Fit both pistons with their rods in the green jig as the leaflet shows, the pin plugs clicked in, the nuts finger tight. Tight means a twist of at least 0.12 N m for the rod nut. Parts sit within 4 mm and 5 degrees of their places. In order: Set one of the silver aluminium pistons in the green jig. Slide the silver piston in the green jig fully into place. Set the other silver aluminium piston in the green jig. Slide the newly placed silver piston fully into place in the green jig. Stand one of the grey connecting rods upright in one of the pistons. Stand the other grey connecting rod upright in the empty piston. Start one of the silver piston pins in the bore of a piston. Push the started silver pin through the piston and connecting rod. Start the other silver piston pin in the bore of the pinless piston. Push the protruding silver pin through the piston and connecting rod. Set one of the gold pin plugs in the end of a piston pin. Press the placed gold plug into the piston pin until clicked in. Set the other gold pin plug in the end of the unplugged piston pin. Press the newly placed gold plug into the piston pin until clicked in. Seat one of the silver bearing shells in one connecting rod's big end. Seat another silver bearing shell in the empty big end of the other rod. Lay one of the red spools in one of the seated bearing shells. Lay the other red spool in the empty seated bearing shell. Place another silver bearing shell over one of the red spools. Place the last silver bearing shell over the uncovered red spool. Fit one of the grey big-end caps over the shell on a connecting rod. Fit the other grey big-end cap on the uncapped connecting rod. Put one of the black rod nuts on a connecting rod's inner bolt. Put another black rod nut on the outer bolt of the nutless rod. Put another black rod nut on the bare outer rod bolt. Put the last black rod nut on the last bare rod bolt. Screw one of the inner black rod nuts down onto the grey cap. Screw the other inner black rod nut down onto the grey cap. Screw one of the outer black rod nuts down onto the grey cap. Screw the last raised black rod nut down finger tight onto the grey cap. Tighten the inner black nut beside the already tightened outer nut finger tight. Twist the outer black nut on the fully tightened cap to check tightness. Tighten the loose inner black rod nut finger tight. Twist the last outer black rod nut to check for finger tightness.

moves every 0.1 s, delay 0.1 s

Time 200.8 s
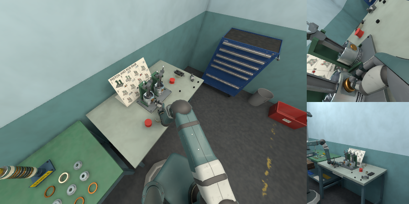C555 R503692388423500564560538571000t516543623i525551625m505549625e531599309 E540555

R496500503
R495500505t501516494i497491497m499493496
R493500506t504531483i494484492m498485491
R491500507500499499500t506538475i493479489m498481487
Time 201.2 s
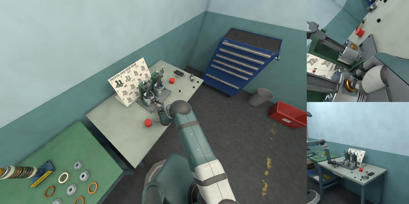C555 R502692389423500564559538571000t515547622i525549625m505547623e530600309 E540555

R489500507t506535476
R487500508500498499500t505534477i493480489m498484489
R485501509
R483501510500498500500
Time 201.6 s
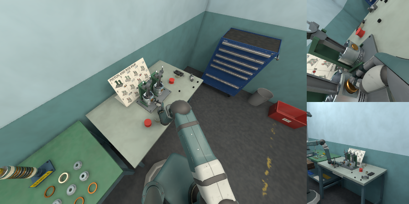C555 R501692390423500564559538571000t516549621i524548625m505546622e529600310 E540555

R481501511
R480501511
Rt504527482i495485492m498488493
Rt503521487i496489495m499491496
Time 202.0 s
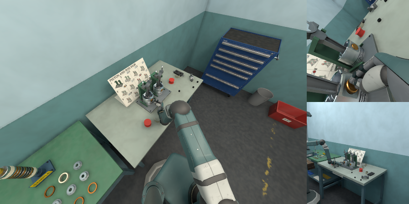C555 R500692390423500564559538571000t516549621i524547624m505545622e529600310 E540555

R481501512t501514492i498492497m499495498
Rt499507495i500496499m498498500
Rt498499498i501500500m499502502
R484499510t498494501i501505502m501506504
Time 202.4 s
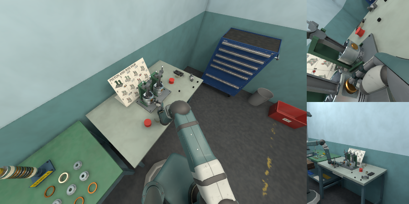C555 R500693390423500564559539571000t515547620i525546624m504544621e529601310 E540555

R488499506t498495501i502506502
R494499502500499499500m500506504
R502500497500500499500t498496501
R508500493500501500500t498496500
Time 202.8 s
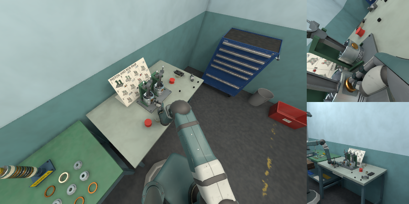C555 R502692388423501564559538571000t515546620i526549625m505546623e531599309 E540555

R513500490500502500500t498495500m499505503
R513499491
R508500496500501500500
hold
